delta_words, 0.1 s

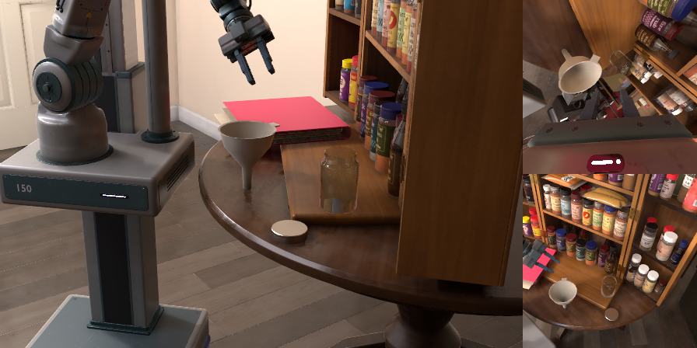R 1 336 1412, 33 63 -71, 85 -53 -7, 38. Camera 554, 0 37 93, 100 -1 0

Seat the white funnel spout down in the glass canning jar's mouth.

R left 15 down 8 tipaway 9 cw 4 tipright 1
